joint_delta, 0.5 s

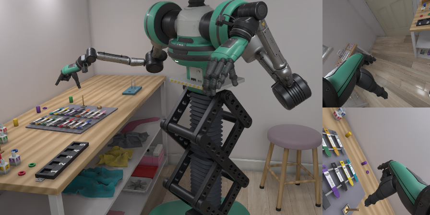R joints -23 36 43 108 16 -58 9, 332 -668 148, -2 -42 -91, 84 -50 21, 72, tips 15 -12 123, 16 105 124, 6 44 74, -10 40 66, -21 39 59. L joints -4 44 50 138 65 -109 9, 321 404 333, 0 0 -100, -100 0 0, 96, tips 15 12 123, 21 -106 124, 4 -106 125, -13 -107 122, -28 -104 102. Torso joints 298. Base. Camera 1012 1027 576, -58 -75 -31, -79 62 -4

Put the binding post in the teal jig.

R427525623509655347688501t500500500i500500500m500500501r500500499l499500501 L500500500500499500500500 B500500500
